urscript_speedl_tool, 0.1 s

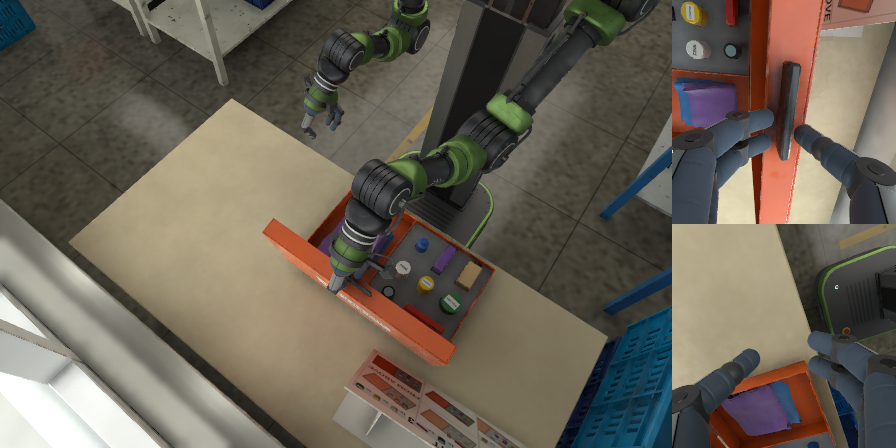R -28 978 792, 0 100 0, 79 0 61, 40, tips 0 -29 146, 12 28 147, -12 28 147. L 32 843 321, -2 100 -3, -60 -4 -80, 17, tips 0 17 144, 12 -17 146, -12 -18 146. Base. Camera 1964, 1 89 46, 100 -1 0

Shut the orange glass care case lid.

speedl(in_tool([0.000, 0.000, 0.000, 0.00, 0.00, 0.00]), a=5) # right
rq_move(173) # right
set_thumb([0.000, 0.000, 0.000]) # right
set_index([0.000, 0.000, 0.000]) # right
set_middle([0.000, 0.000, 0.000]) # right
speedl(in_tool([0.000, 0.000, 0.000, 0.00, 0.00, 0.00]), a=5) # left
rq_move(215) # left
set_thumb([0.000, 0.054, 0.017]) # left
set_index([0.000, -0.042, 0.018]) # left
set_middle([0.000, -0.043, 0.017]) # left
set_base([0.000, 0.000, 0.00])
